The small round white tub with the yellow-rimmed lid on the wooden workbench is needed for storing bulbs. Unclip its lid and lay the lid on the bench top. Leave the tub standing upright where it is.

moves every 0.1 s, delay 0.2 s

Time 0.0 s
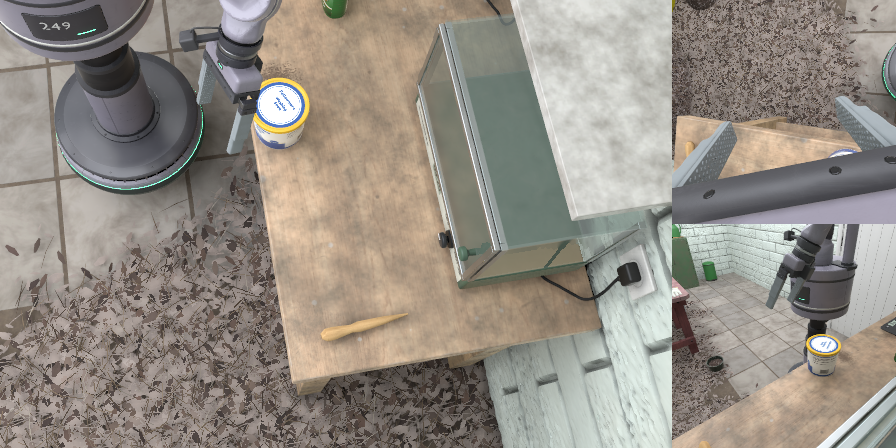C572 R470804388479590463452523585110e432696452

hold
R501501501500495500500
R502502502500488500500
R502503503500483500500
R502504503501482500500
R501505503501482500500
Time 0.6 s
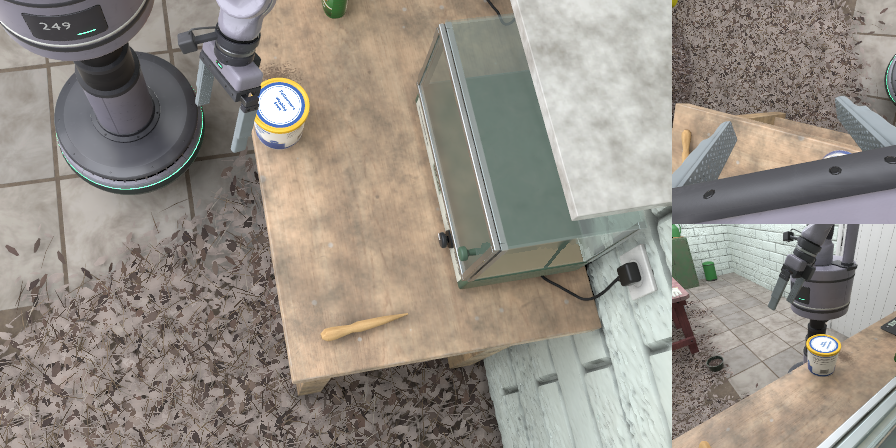C572 R471804389484590460439523576110e430694453

R502504503500481500500
R502504504500481500500
R502505504500482500500
R502506503500482499500
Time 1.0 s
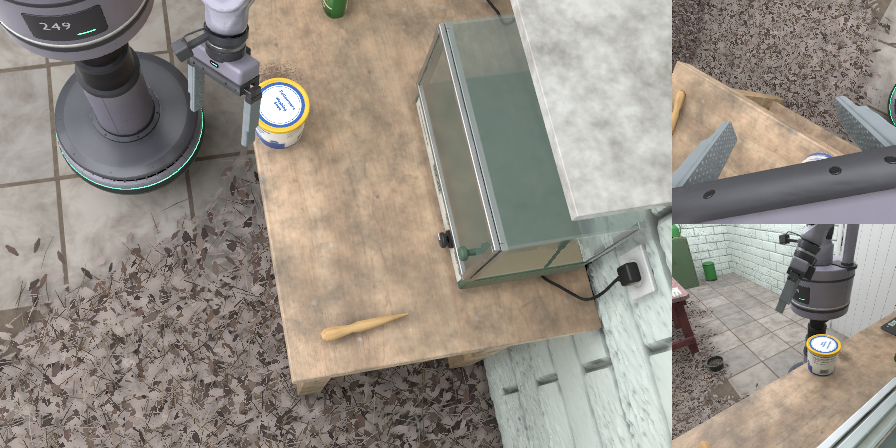C572 R472807390496591458420522556110e427692455

R501506503500481499500
R500505504500481500500
R501505504500482500500
R502505504499482500500
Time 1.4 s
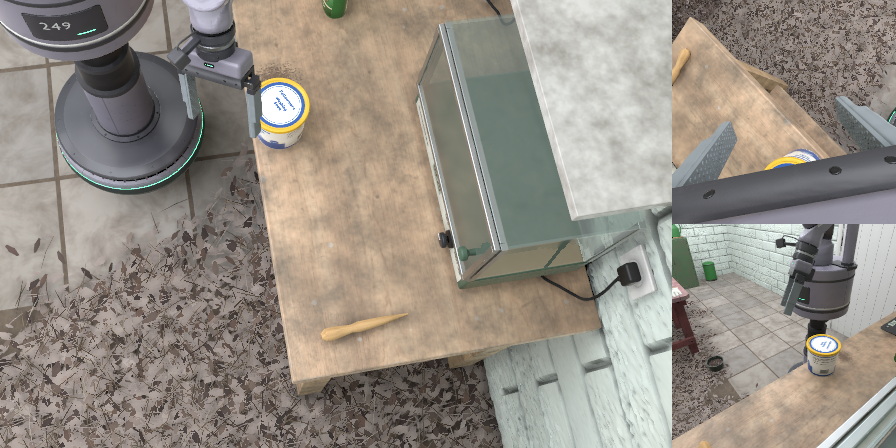C572 R472809391508590458407523530110e424690455

R501506504499481500500
R501506505499481500500
R501505505499482500500
R501505505498482499500
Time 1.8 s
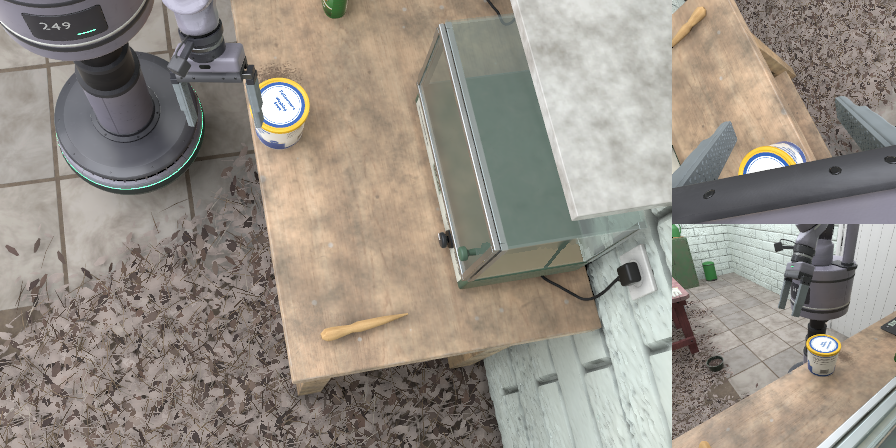C572 R473812393520590461403522502110e422689454

R501506505498482499500
R501506506498482499500
R501506506498481499500
R501506506498482499500
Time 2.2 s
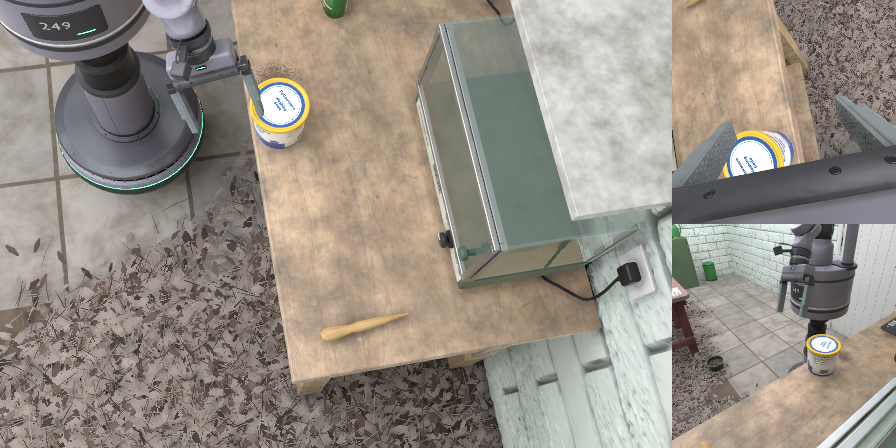C572 R474814396531588465406522474110e420689452

R500506506497482499500
R501506507496482499500
R501506507496482498500
R501506507497482498500
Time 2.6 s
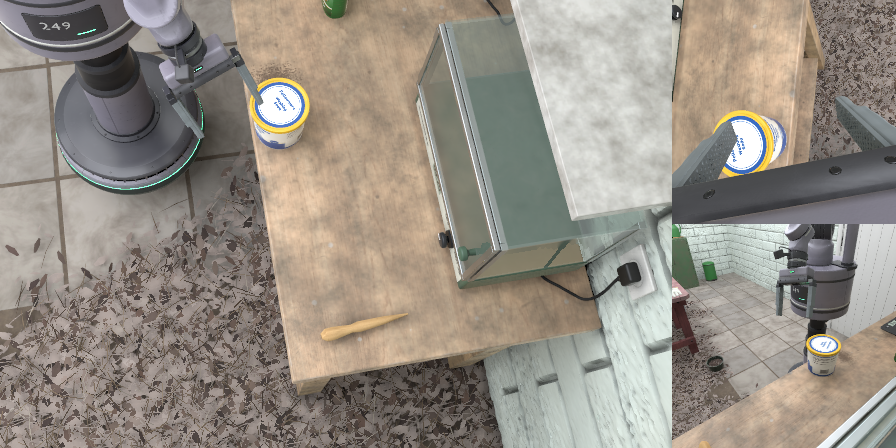C572 R474817398541587471418521447110e419690449

R500506507497482498500
R500506507496482498500
R500506507496482498500
R500506507496482498500
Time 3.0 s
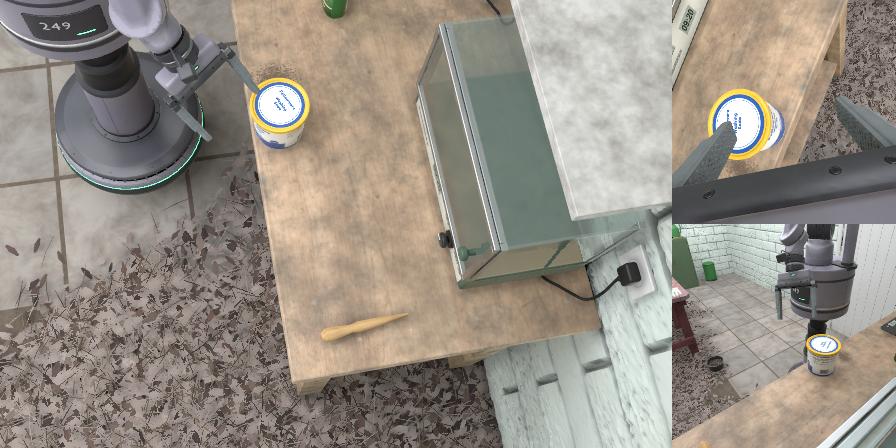C572 R474819401550584479436519425110e418691445

R500506508496482497500
R500506508495482496500
R500506508495483496500
R500506508495483497500
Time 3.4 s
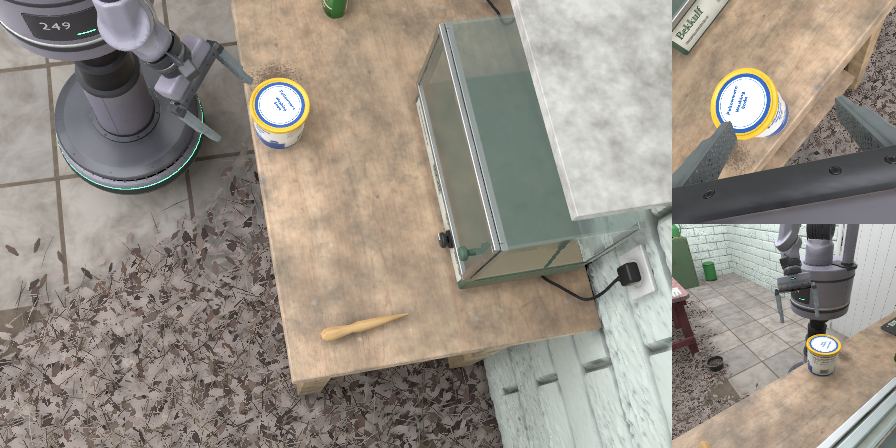C572 R475822405558581488461514409110e417694440

R499507508495482497500
R499507508495483496500
R499508508495483495500
R499508508495483495500
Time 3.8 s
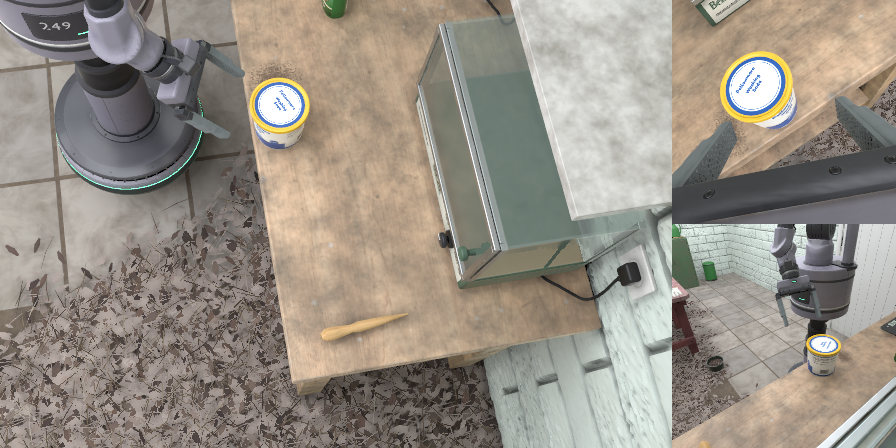C572 R474825409564577497487508401110e416698435

R499508508495484496500
R499506506496489497500
R499502503
hold
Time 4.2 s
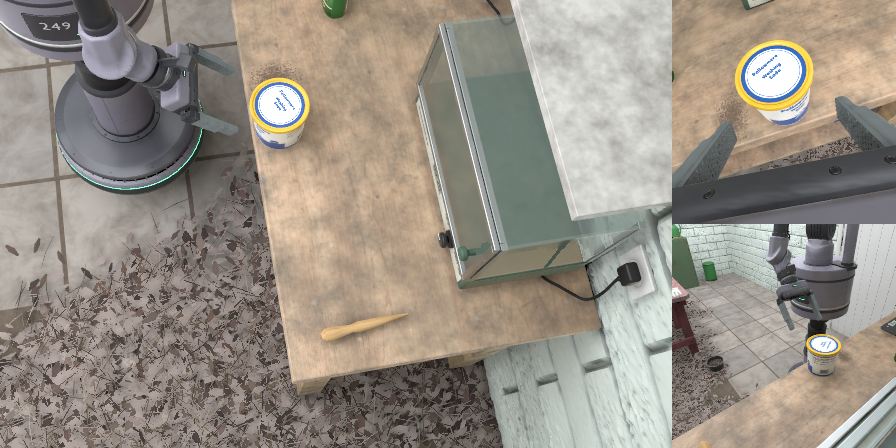C572 R474828412568573506510500400110e416702430

hold
R502501500
R508508501501500496500
R516516502501499493500
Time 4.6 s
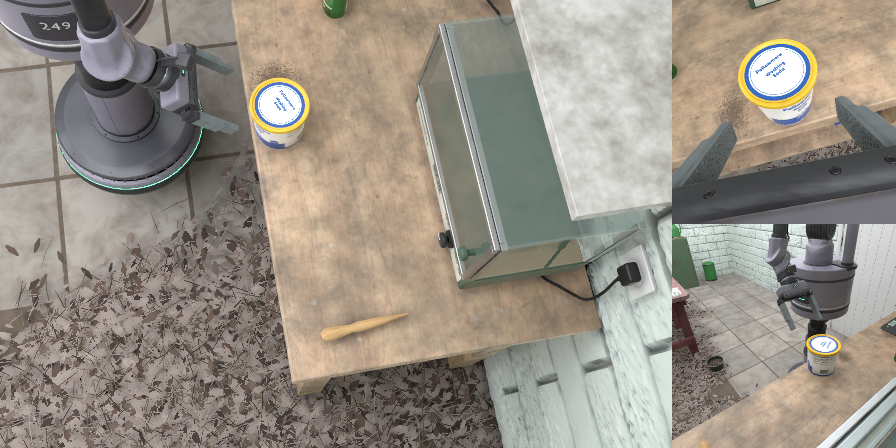C572 R474828412568573507510500401110e416702429

R522522503501499491500
R525525504502500491500
R526524504501501493500
R526521504500501496500
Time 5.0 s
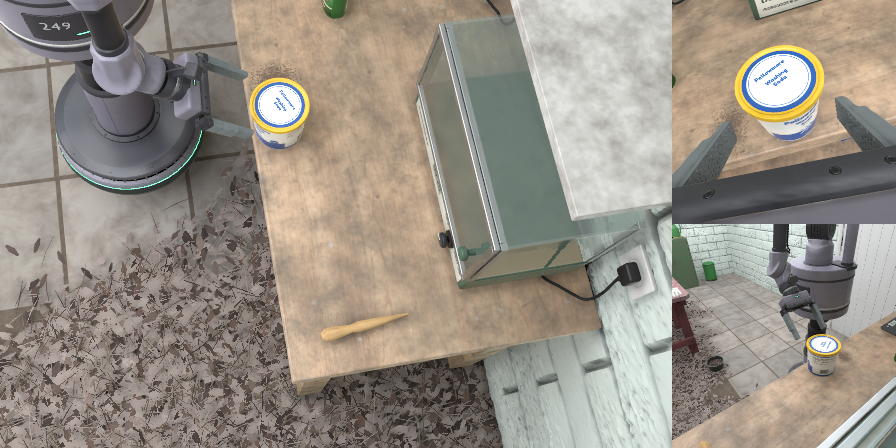C572 R483837413576565509512501401110e423715422

R523518504500500498500
R520515503
R517513502
R513510501
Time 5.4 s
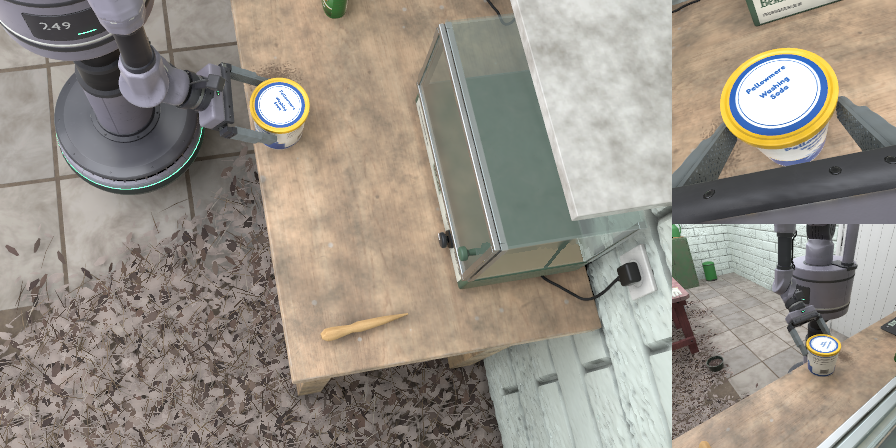C572 R494845415578562510512501401110e431725421

R507506501
hold
hold
R500500500500501500460
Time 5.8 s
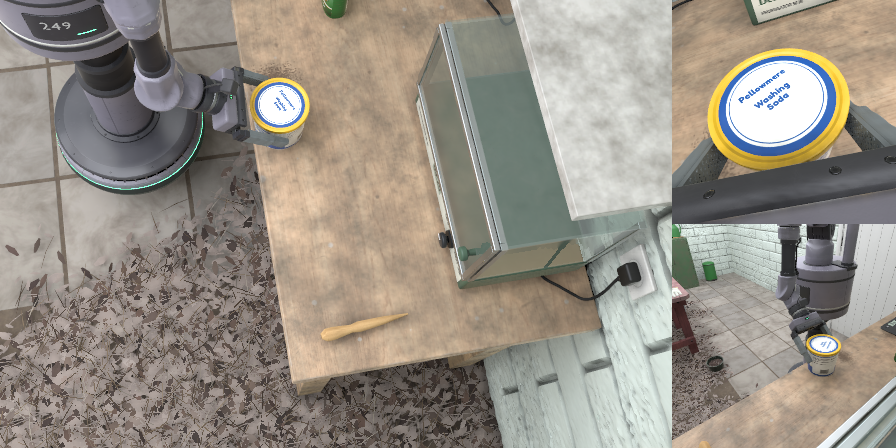C572 R497848415578561509511500401110e434728421

R500500500500500500460
R500500500500500500460
hold
R500500500500500500460
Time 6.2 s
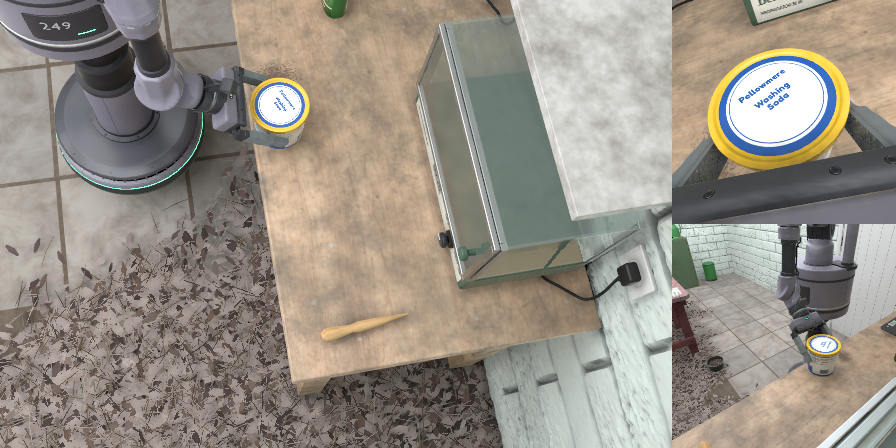C572 R497848415578561509511500401105e434728421

R500500500500500500490
R500500500500500501490
R499500500499500504490
R498500500499501507500
R498501500499501508500
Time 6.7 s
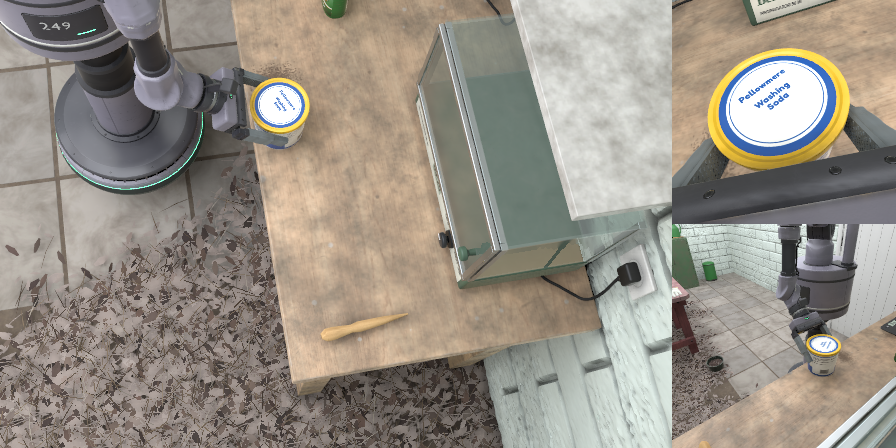C572 R497848415578562509511500401105e435727422

R498501500499500508500
R498501500500500508500
R498502500500501509500
R498502500500501509500
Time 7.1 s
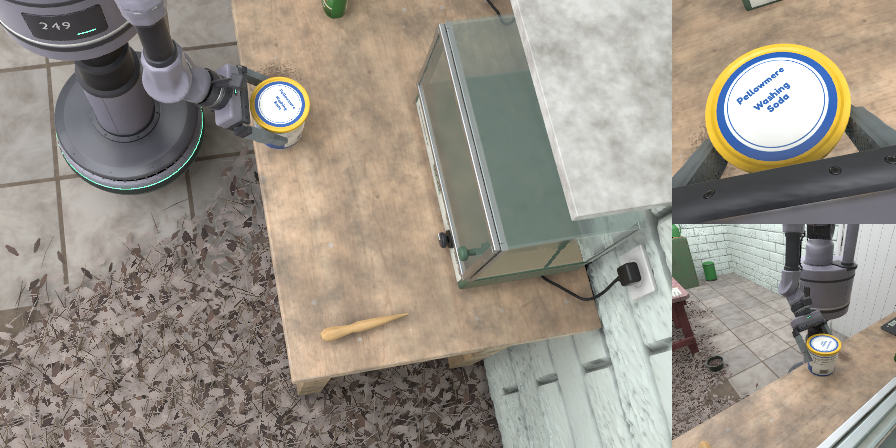C572 R497848415570571507511499401105e436722426

R498502500500500509500
hold
R501500500499500502500
R501500500
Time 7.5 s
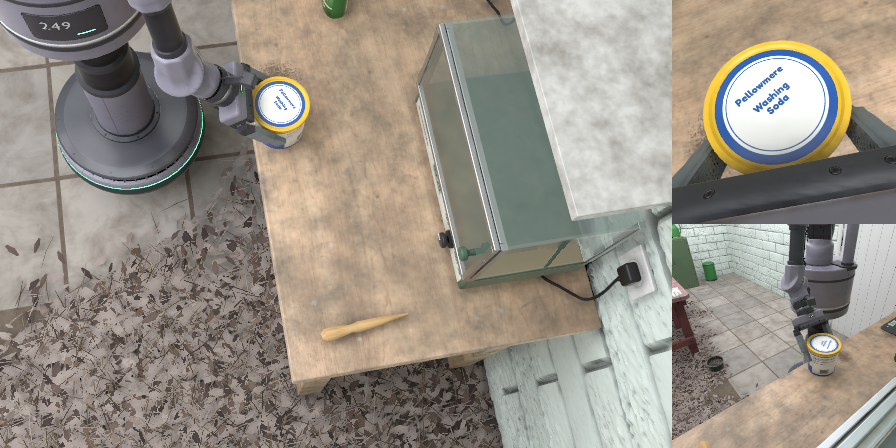C572 R496849415561579507510500401105e437719429

hold
R501500500500500500510
hold
hold
hold
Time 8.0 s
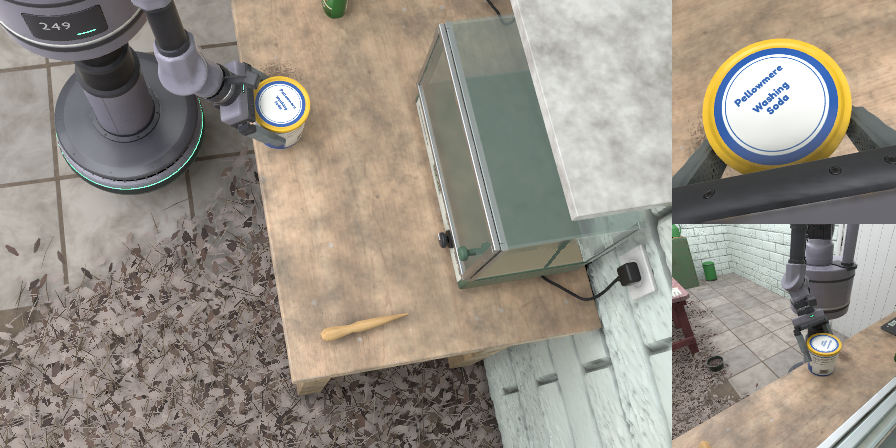C572 R496849415560580506510500401105e437719430

hold
hold
R492498499500500496500
R484495497501500492500
R478490496502500488500
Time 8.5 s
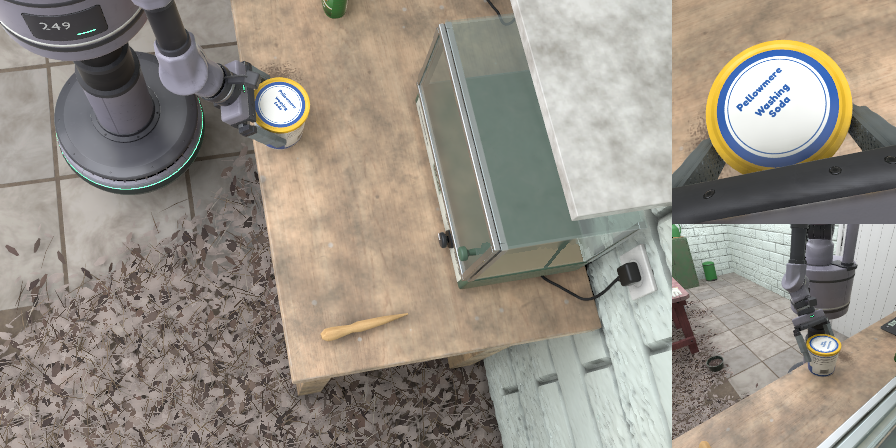C572 R496849415561579506510500401110e436719429

R475486497502499486500
R476480497502499487500
R479475497502500488500
R485476498502500491500
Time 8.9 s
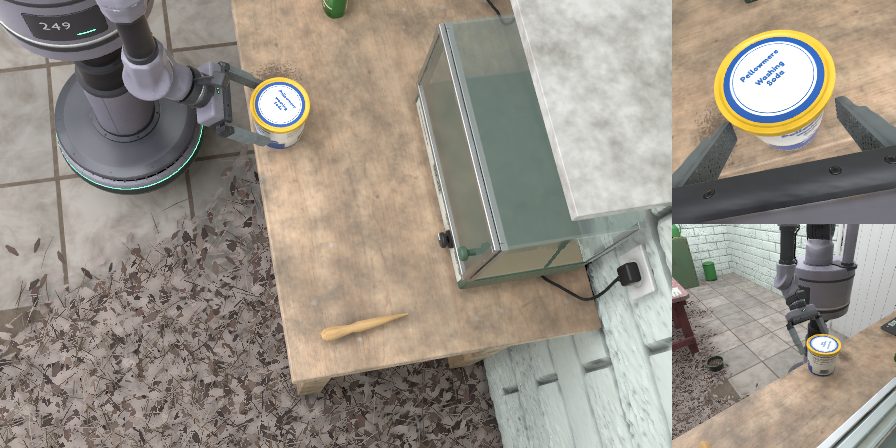C572 R486843413574567507511499401110e425719421

R491481499501499494500
R496489500501499496500
hold
hold
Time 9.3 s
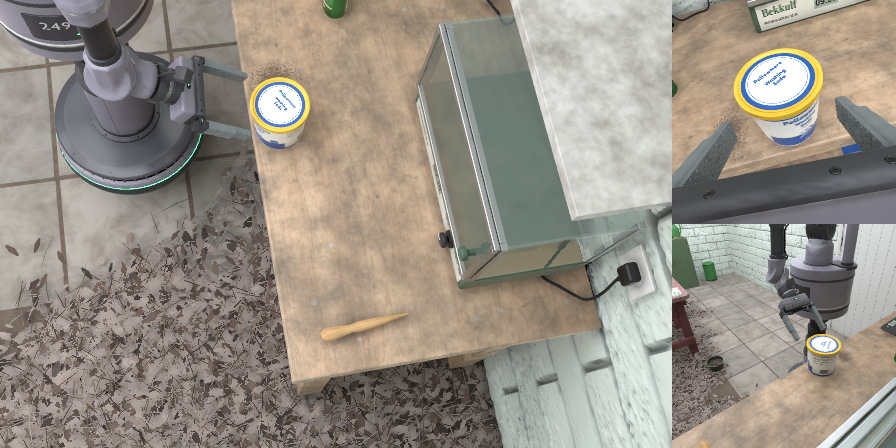C572 R480834413581558508511499401110e418716419

hold
R501501500516511502460
R501501500532523505460
R502501500538528506460
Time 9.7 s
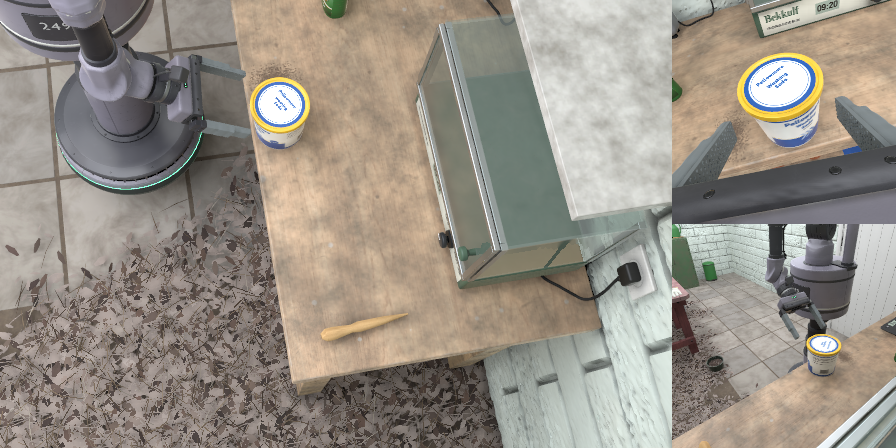C572 R480834413582557509508503400110e418716419

R502501501541529505500
R501501501542530505500
R501501500542530506460
R502501500540528505460
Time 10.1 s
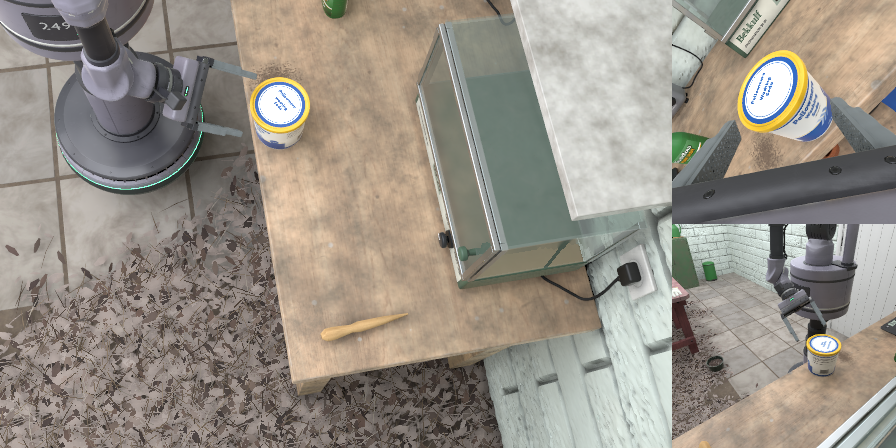C572 R480834413582557509467558426079e419716419

R502501500535525505460
R504503500523516504460
R507505501512508502481
R507505501
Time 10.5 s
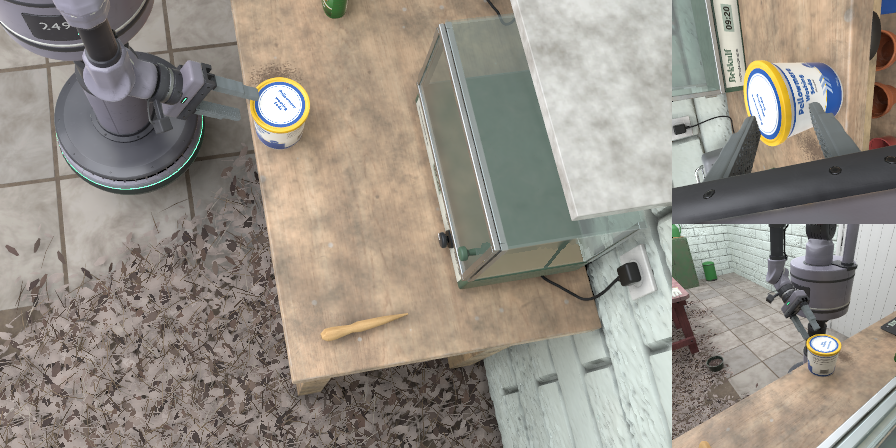C572 R481835413581558509444581486034e420717419

R505503501
hold
hold
hold
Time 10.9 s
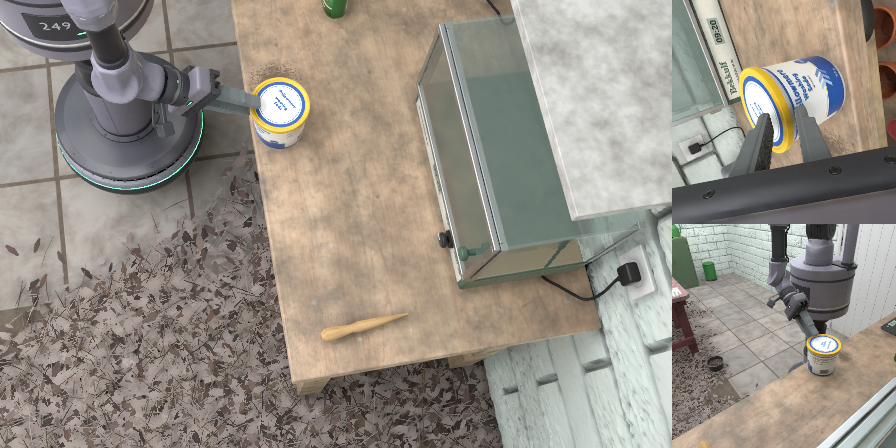C572 R484836413581558509443582494026e422719419

hold
hold
R500500500500500500474
hold
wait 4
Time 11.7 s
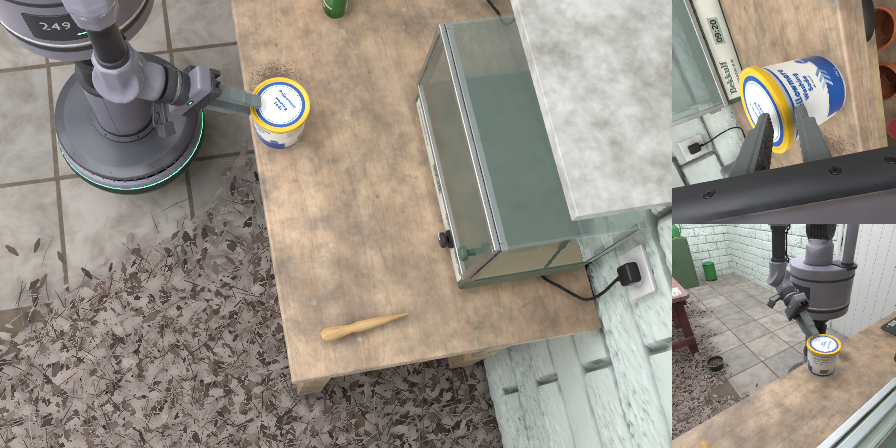C572 R484836413581558509442582494014e422718419

R501496500
R502488500
R503481500
R505479501
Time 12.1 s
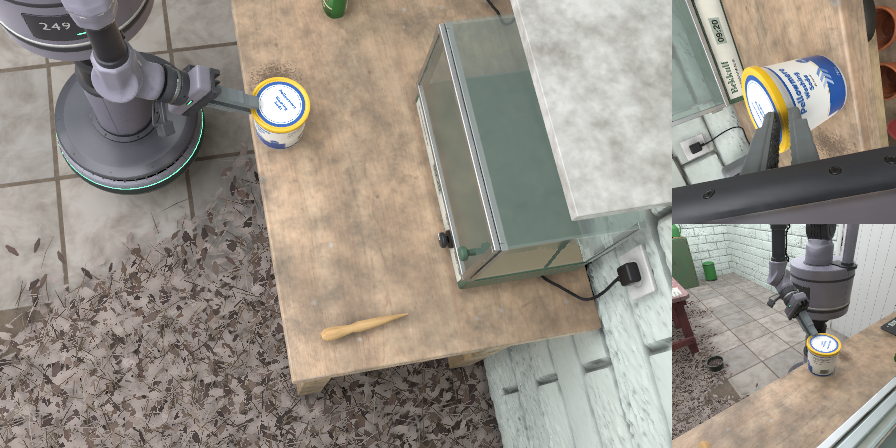C572 R484834413581558509443582494012e421716420

R507478501
R509476501
R508475501
R505475501
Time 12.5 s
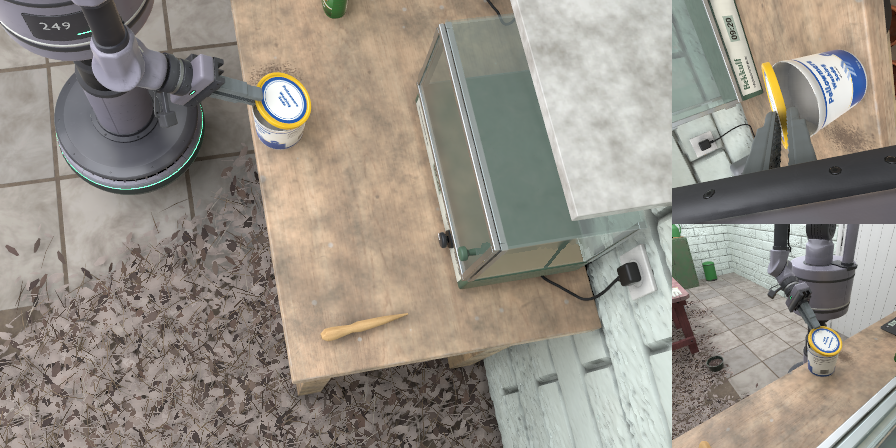C572 R487824414581558509442582494009e421708427

R503481500
R502492500
hold
hold
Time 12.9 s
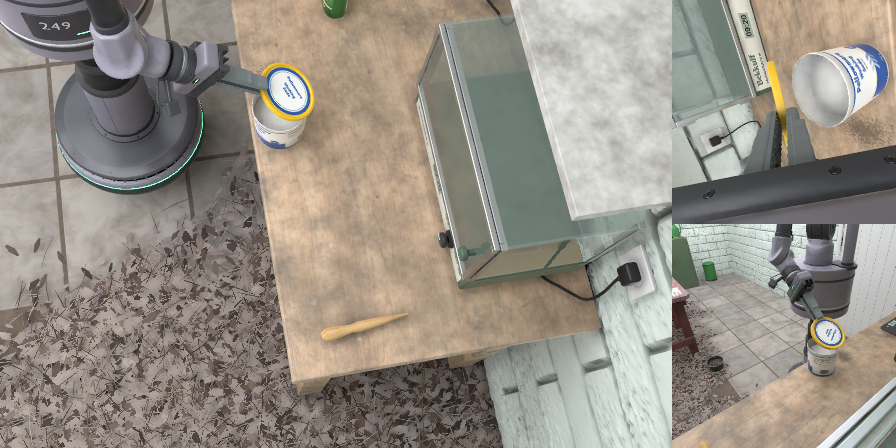C572 R489816414581558509442582494009e419702432

hold
R504500487500500499500
R509500473
R512500460500501498500
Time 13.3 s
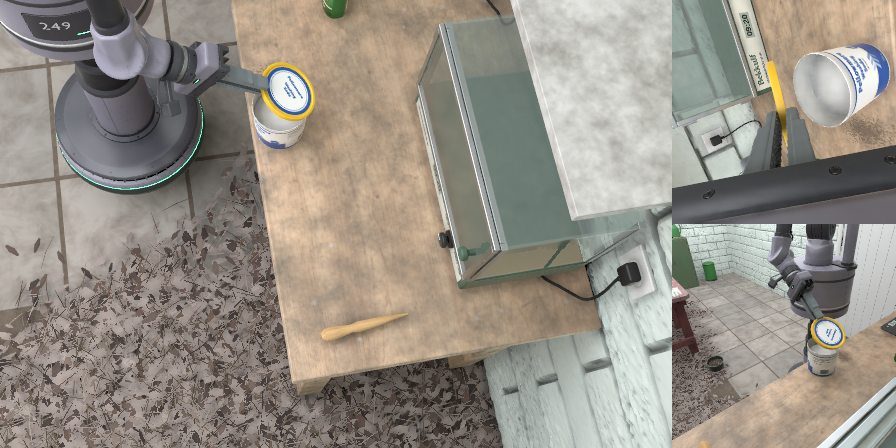C572 R489816412582557509443582494009e419703430

R515500452500501497500
R516503449500501497500
R516508451500502496500
R512521462500501495500
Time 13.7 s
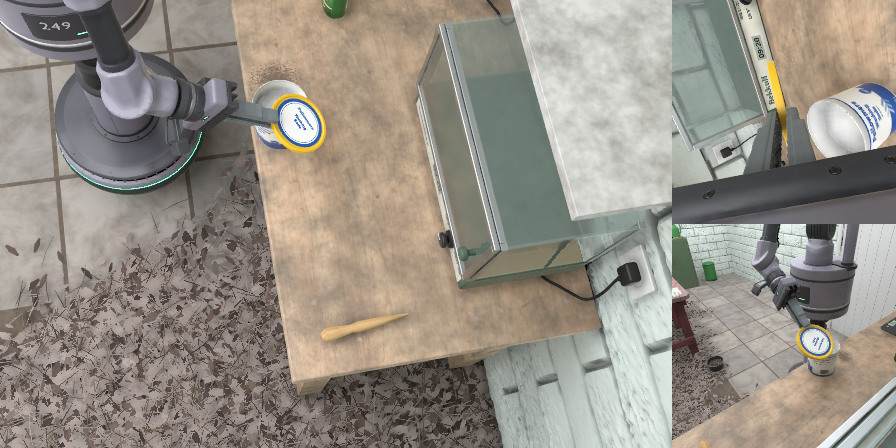C572 R495817392583555510446584494009e419712422

R507534475500501494500
R504540488500502493500
R501540496500502494500
R499538500500501495500
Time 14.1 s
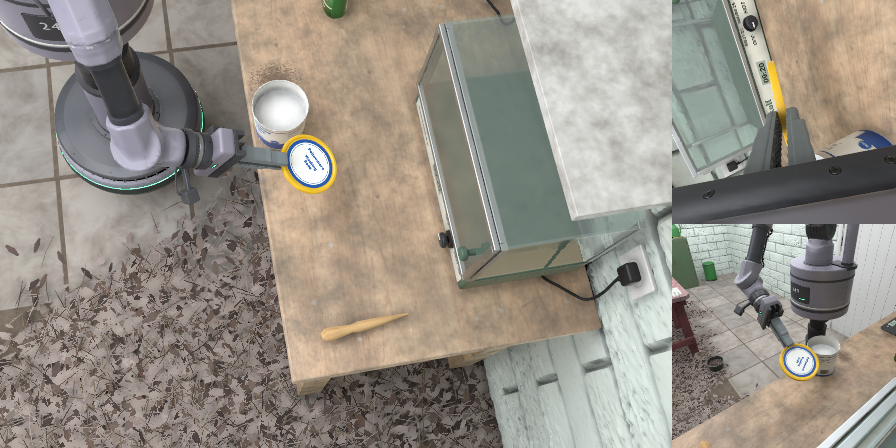C572 R499830380587547510453588495009e421730412

R499535500500501495500
R500532500500501496500
R500530500500501497500
R499526500500501498500
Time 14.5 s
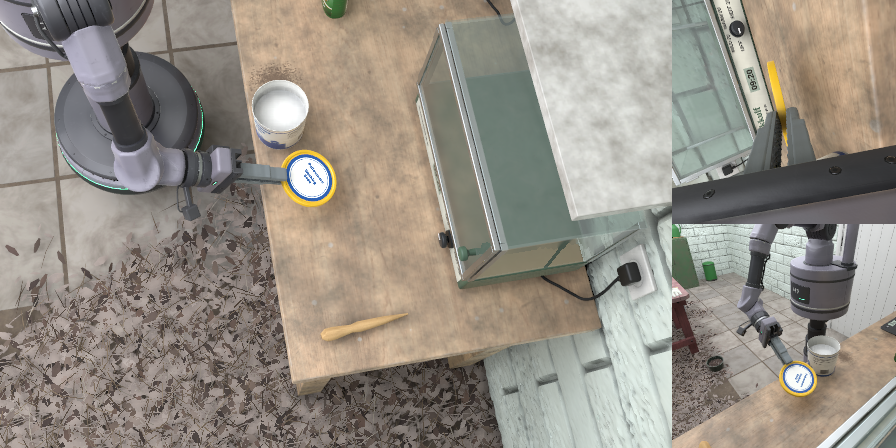C572 R499845380591541510459591496009e421747408

R499523500500501499500
R499520501
R499516501
R499510500
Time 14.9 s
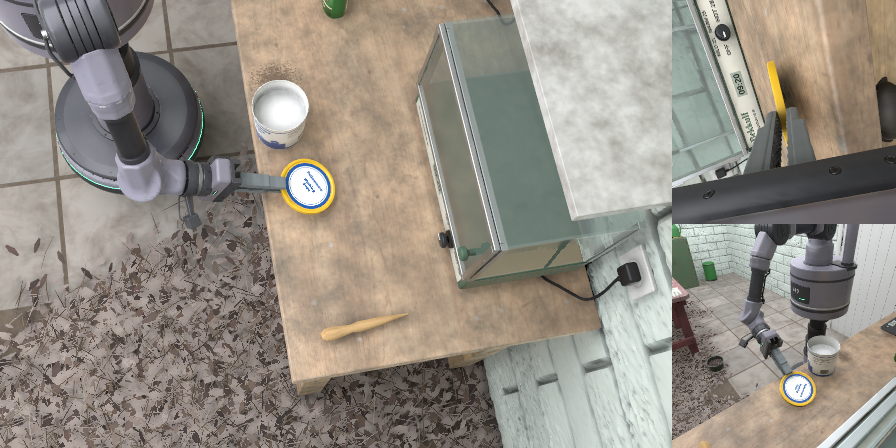C572 R498855380592538510462592496009e421758406

R500504500500500501500
hold
hold
R501500500500500501510
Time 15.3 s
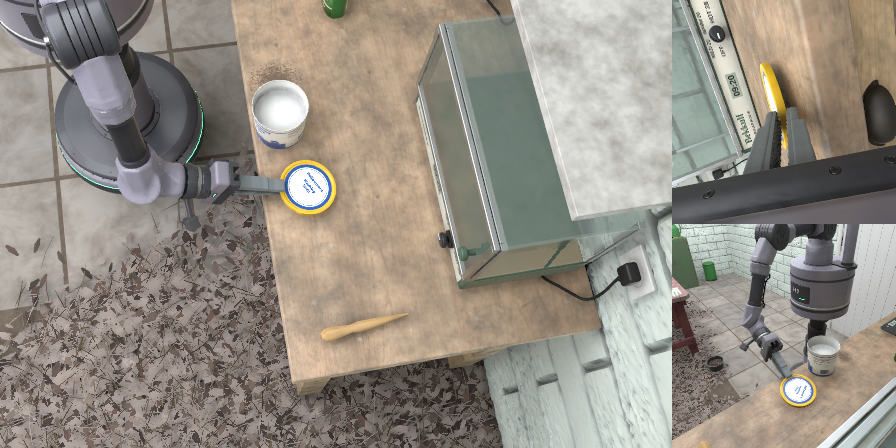C572 R498858380592538509462592496009e421760406

hold
hold
hold
hold
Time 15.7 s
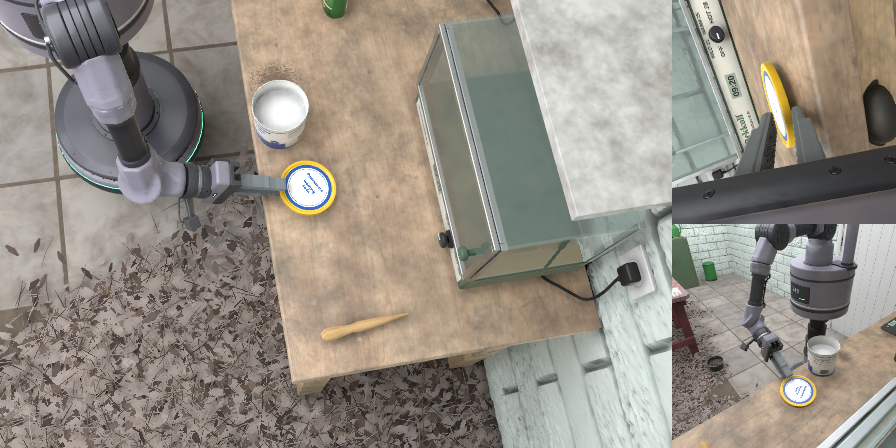C572 R498858380592539509461592496019e421760406

hold
R491495498500500500540
R483489497500500501540
R482483498500500505539
R485478498499500509500
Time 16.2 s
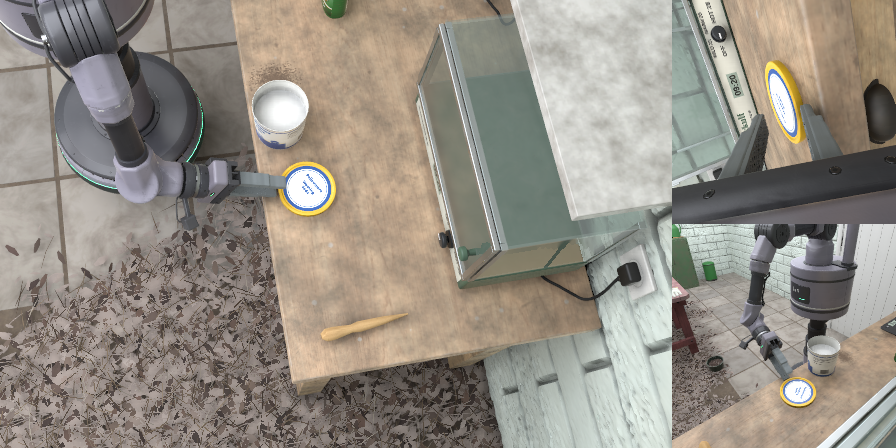C572 R496854379592538509462592496056e419757406

R488472498498500511500
R492467500498499511500
R493464500499499512500
R493462499499499513500
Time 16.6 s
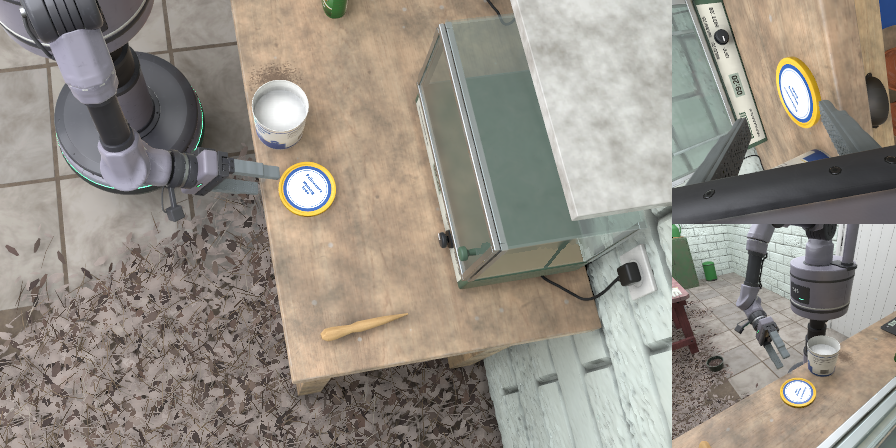C572 R490842379586551508449586495077e418737408

R493465499499499511500
R495473500499499509500
R497485500
R499495499500500502500
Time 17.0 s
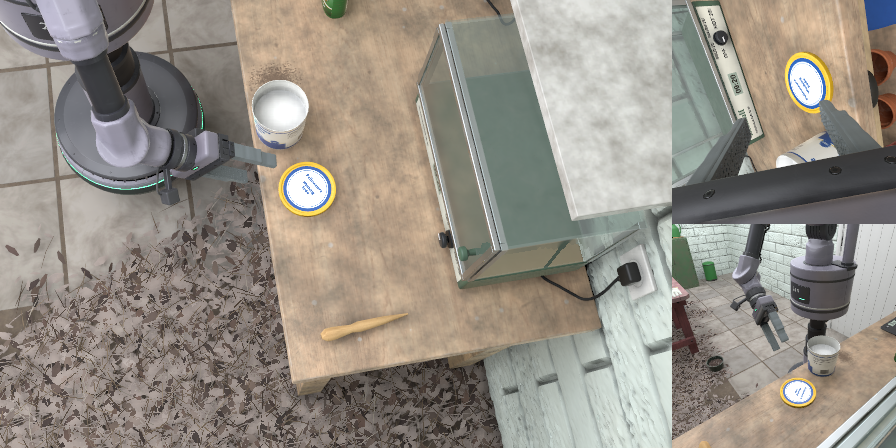C572 R487828379576564507436577493077e417719416

hold
hold
hold
hold
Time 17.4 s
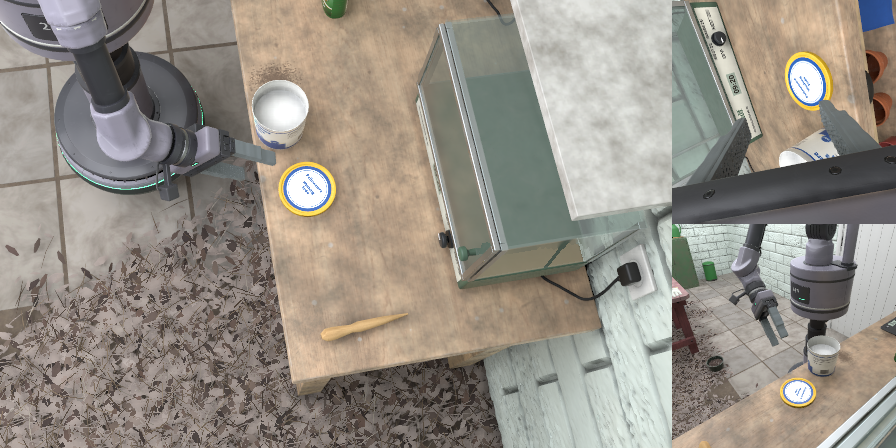C572 R487827379575565507435576493077e417718417

hold
hold
hold
hold
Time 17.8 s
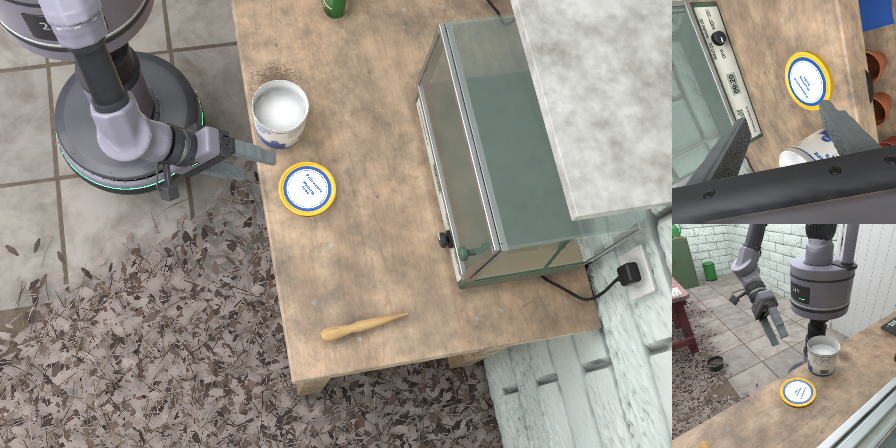C572 R487827379575565507435576493077e417718417

hold
hold
hold
hold
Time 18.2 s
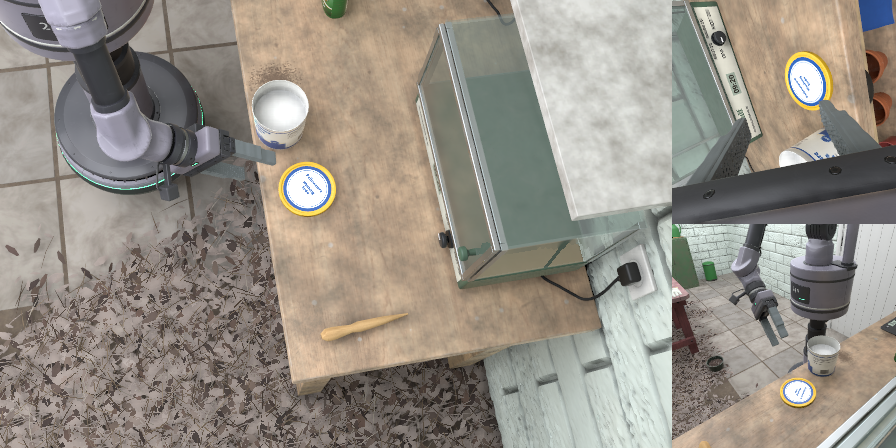C572 R487827379575565507435576493077e417718417

done
